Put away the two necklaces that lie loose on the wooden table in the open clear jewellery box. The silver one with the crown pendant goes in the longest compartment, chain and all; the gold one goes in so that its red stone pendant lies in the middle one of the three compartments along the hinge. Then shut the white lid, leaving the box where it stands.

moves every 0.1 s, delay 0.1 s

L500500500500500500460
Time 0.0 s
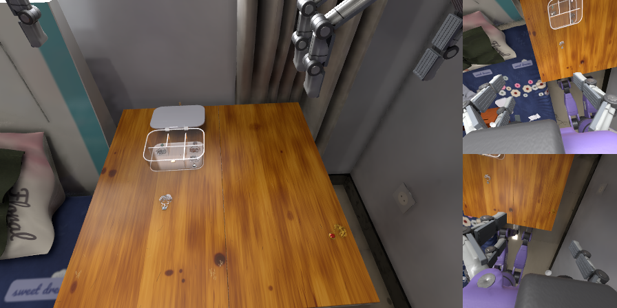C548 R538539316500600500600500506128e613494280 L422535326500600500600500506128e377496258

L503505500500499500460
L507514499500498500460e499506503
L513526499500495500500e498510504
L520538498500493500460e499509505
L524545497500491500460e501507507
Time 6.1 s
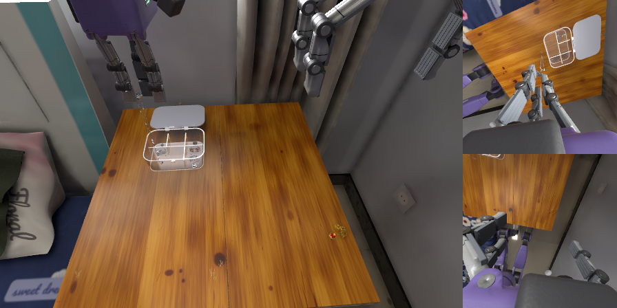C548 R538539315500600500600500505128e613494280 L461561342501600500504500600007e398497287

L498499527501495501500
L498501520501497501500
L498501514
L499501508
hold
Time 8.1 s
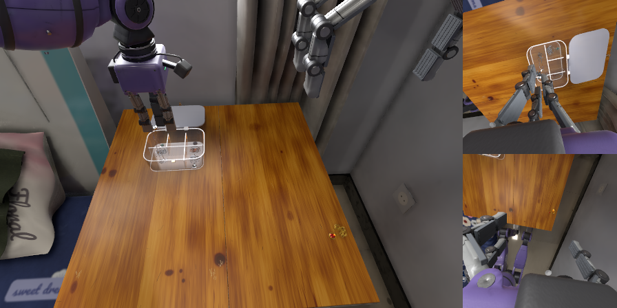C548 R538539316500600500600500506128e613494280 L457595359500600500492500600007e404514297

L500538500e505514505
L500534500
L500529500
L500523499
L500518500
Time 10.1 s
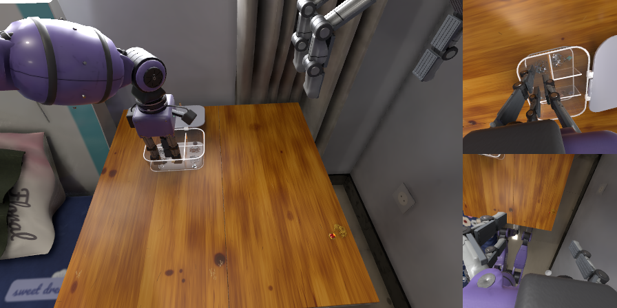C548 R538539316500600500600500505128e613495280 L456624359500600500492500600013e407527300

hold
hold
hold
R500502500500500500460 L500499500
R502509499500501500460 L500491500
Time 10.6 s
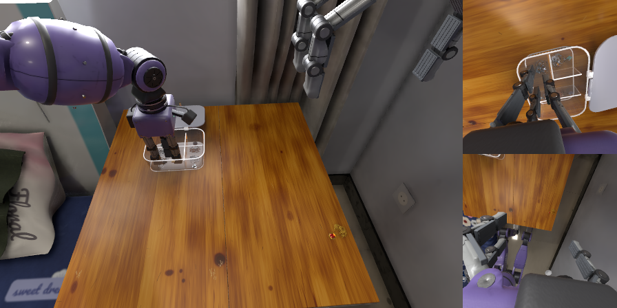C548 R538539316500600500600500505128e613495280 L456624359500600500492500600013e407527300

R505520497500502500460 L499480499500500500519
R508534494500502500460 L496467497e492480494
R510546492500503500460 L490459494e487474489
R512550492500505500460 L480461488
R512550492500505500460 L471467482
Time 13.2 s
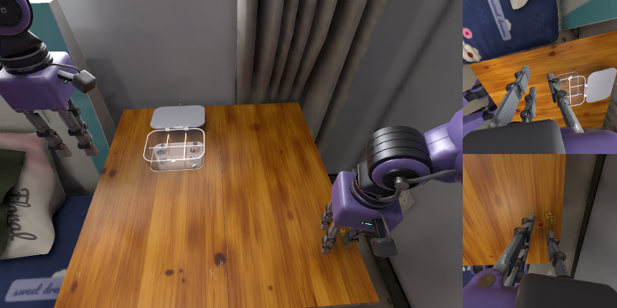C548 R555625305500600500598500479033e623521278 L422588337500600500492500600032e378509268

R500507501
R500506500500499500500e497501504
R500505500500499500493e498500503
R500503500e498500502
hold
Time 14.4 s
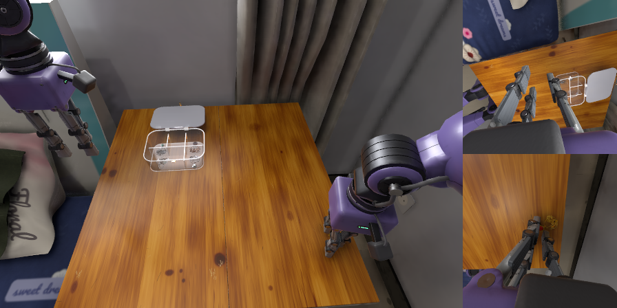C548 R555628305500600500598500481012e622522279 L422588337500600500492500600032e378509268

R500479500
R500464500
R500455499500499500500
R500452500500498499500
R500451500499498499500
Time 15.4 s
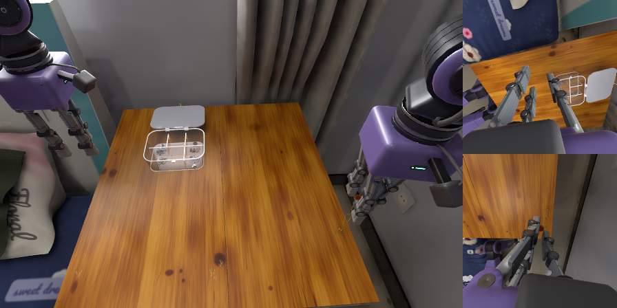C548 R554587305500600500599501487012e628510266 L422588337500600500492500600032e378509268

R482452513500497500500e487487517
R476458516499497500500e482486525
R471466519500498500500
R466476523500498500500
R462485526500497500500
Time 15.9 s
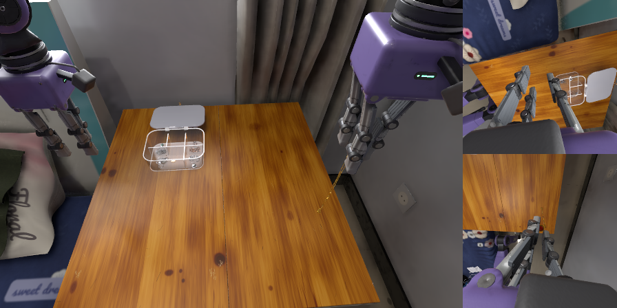C548 R543562312500600500600500491012e619502276 L422587337500600500492500600032e377508268

R460493527
R460499526501498500500e464494533
R461501526501497500500e465495529
R461500527501497501500e463497527
R461500527501498501500e462498525
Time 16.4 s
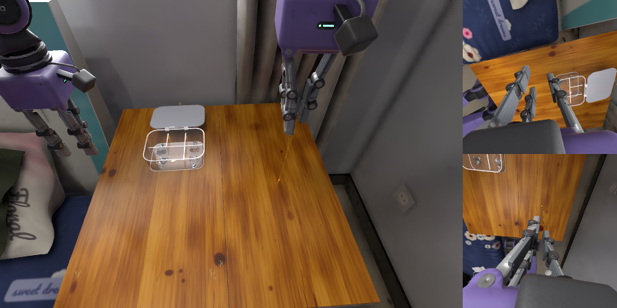C548 R522558327501600500600499496012e599498295 L422588337500600500492500600032e378508268

R461500527501498500500
R461500526501497500500
R461501526501497501500
R461501527501498501500
R461501527501498500500e458502513
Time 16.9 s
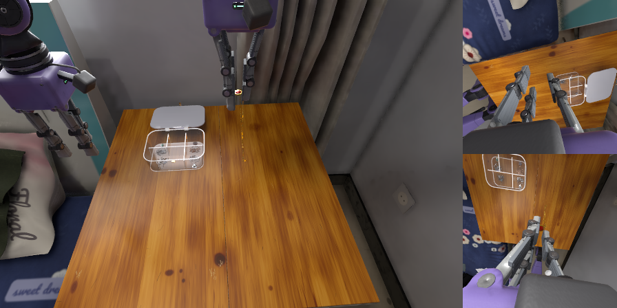C548 R500558341501600499600499501012e577499308 L422588337500600500492500600032e378509268

R461500527501497500500e457501510
R461500527e455502508
R461500527502498501500
R462501526502497501500
R465501524
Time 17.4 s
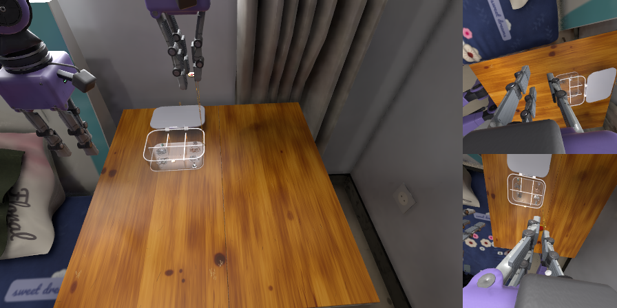C548 R478558355500600499600500505012e550501314 L422588337500600500492500600032e378508268

R470501522501499500500
R475500518501499500500
R479500515
R485500512
R490500508
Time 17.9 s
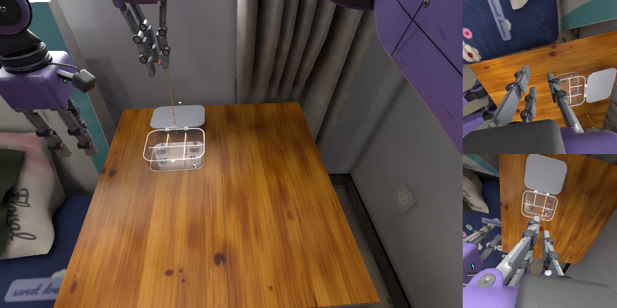C548 R462558366500600499600500507012e526505313 L422588337500600500492500600032e378508268

R495500504
R498500502501499500500
R500500501
hold
hold
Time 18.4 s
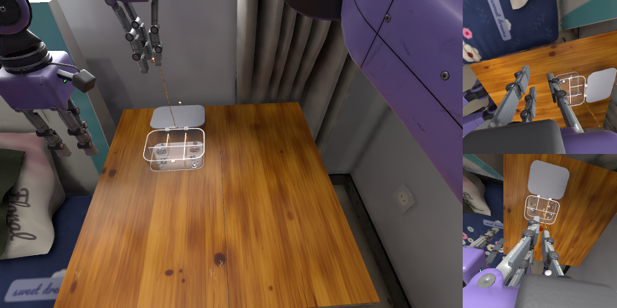C548 R459558368500600500600500508012e520506311 L422588337500600500492500600032e378508268

hold
R501501500
R501509500
R501519501
R501532502
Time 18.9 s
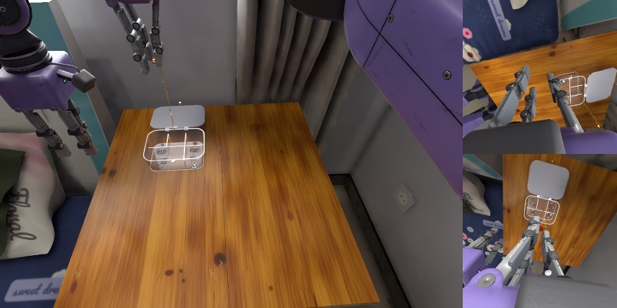C548 R459559368500600500600500508012e521507312 L422588337500600500492500600032e378508268

R501542502
R501547502
R501547502
R501547501
R501546502
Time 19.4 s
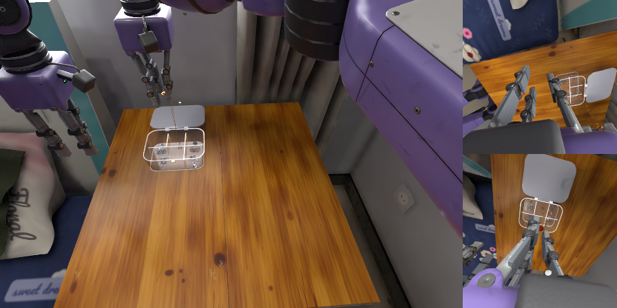C548 R460579369501600500600499508012e524518315 L422588337500600500492500600032e377508268

R501546502
R501545502
R501540501
R500533500
R500522500
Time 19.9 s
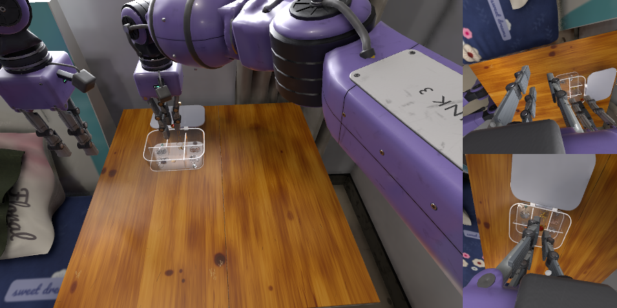C548 R460607370500600500600500508012e522532315 L422588337500600500492500600032e377508268

R500513500
R500506500
hold
hold
hold
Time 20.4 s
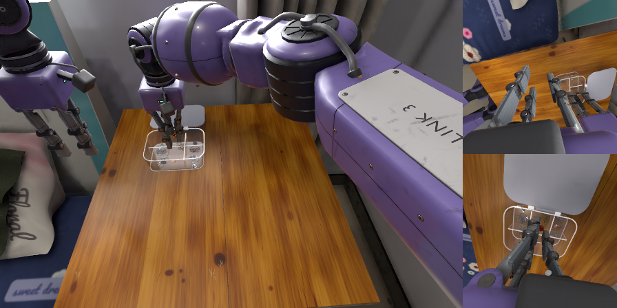C548 R460614370500600500600500508012e522536314 L422588337500600500492500600032e377508268

hold
R500505501
R500511501
R499515501
R500514501
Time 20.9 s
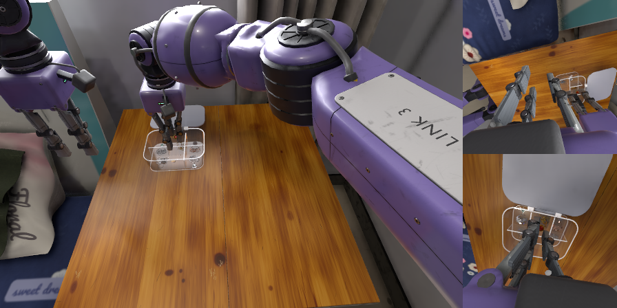C548 R460616370500600500600500508012e521538314 L422588337500600500492500600032e378508268

R500511500
R500508500500500501510
R500504500500500501504
hold
hold
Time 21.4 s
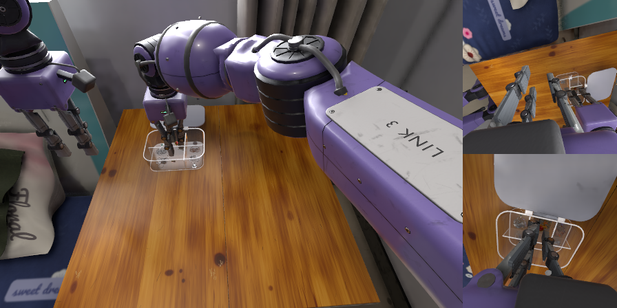C548 R460622370499600500600501508012e520541313 L422588337500600500492500600032e378508268

hold
hold
hold
hold
R500500500500500500495
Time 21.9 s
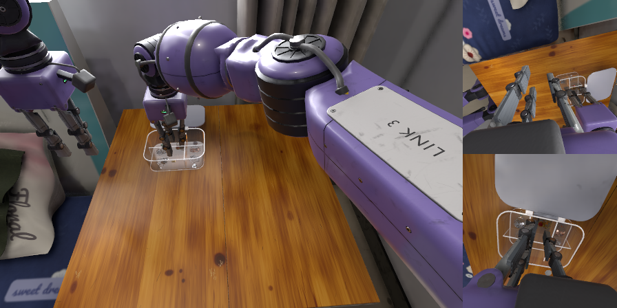C548 R460622370499600500600501508018e520541313 L422588337500600500492500600032e377508268

hold
hold
R500491500
R501480500500502500516
R503473501501510503500e518478507
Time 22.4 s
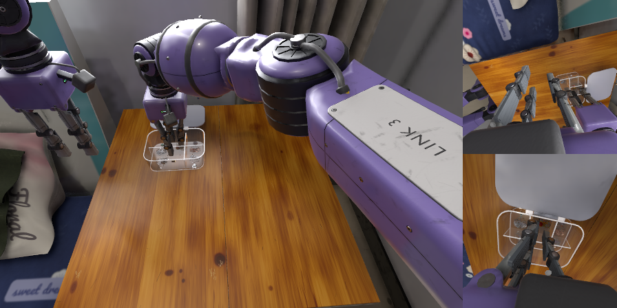C548 R460620370499600500600501508014e520540314 L422588337500600500492500600032e378508268

R507473503501519507500
R512477505501525509500
R515483506500528511500
R516487506499529512500
R516490506498528512500
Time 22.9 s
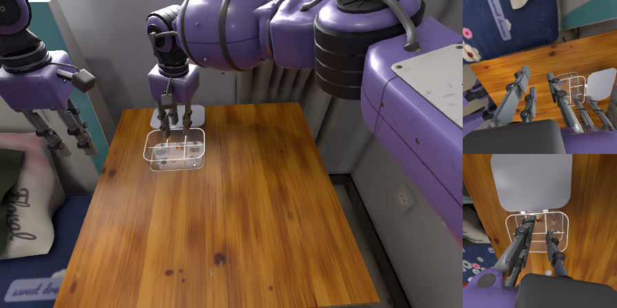C548 R465607372487599505595514472030e537530318 L422588337500600500492500600032e377508268

R516491506497528512500
R516492507496528513500
R516492507495527513500
R515494507493527513500
R514495507492527514500
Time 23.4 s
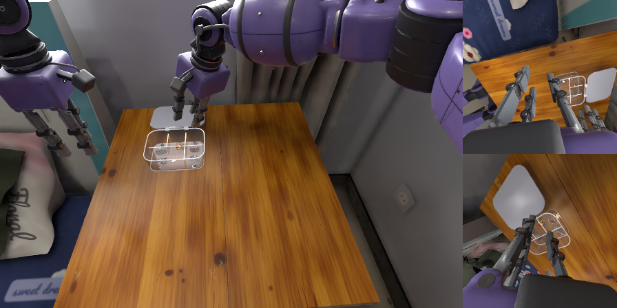C548 R474602376468594511561529427030e558528318 L422588337500600500492500600032e377508268

R515495507492526514500e530501493
R516495507491525514500e527501493
R514496507490525515500e525504493
R514497508489525515500
R515498508488524515500
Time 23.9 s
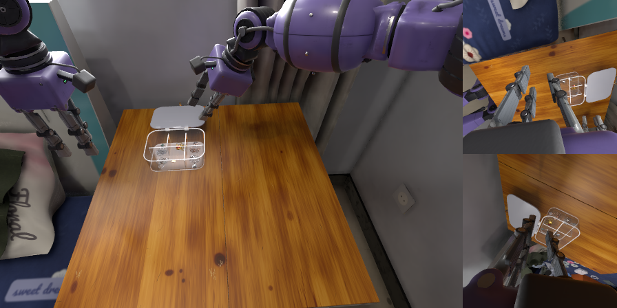C548 R481600380452586516515526405030e574530315 L422588337500600500492500600032e377509268

R514498508487523516500
R514500509486522516500
R514500510486521517500
R513502510485521517500
R512504510484520517500
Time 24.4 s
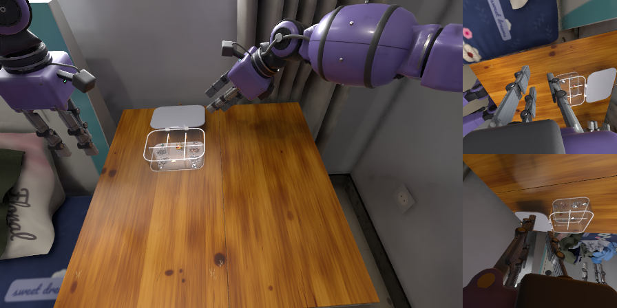C548 R490599385435573521463494407030e585536310 L422588337500600500492500600032e378508268

R511506511483519517500
R509509512482518517500
R506511512482517517500
R502513511481517518500
R500515510481516518500
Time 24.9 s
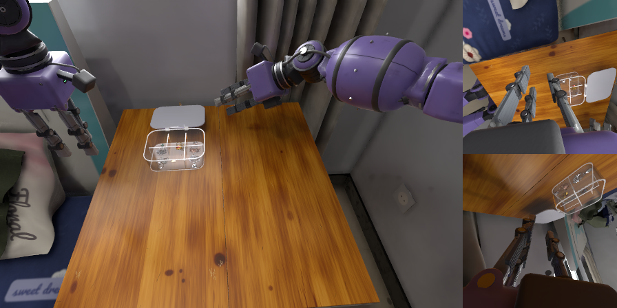C548 R495603391422557525442450435030e588547307 L422588337500600500492500600032e377508268

R496517509480514518500
R494517508480513518500
R491517507479513518500
R491517507479512518500
R490516506481509516500
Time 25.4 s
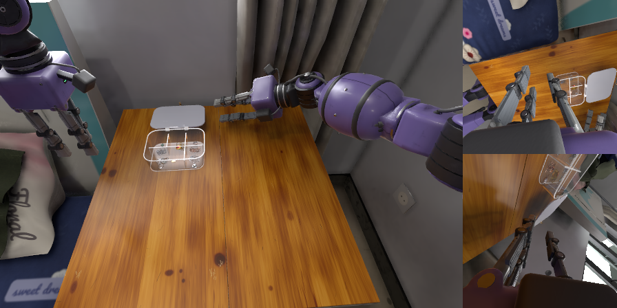C548 R493612396413539528454414479030e581563306 L422588337500600500492500600032e377508268

R491514504485507514500
R492509503490505510500
R496507501494503505500
R498502501497501502500
hold
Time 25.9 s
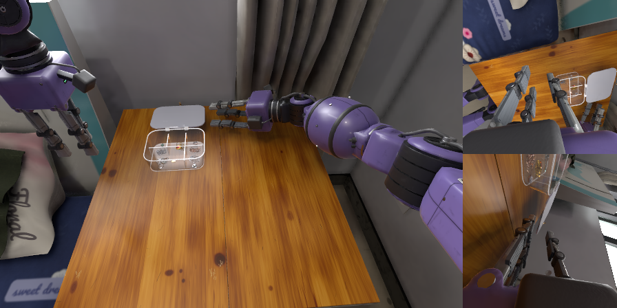C548 R488618398409527530474404507030e572572305 L422588337500600500492500600032e378508268

hold
hold
R493502502
R485504505
R477506507
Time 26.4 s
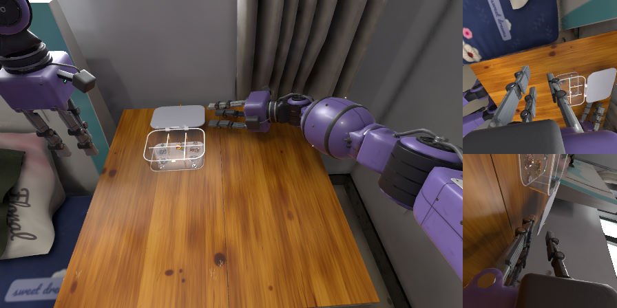C548 R487619399408527530474404508030e570573306 L422588337500600500492500600032e377509268

R476507508
R480502507502499499500
R488497505504499498500
R494492502508497497500
R497490499512494495500
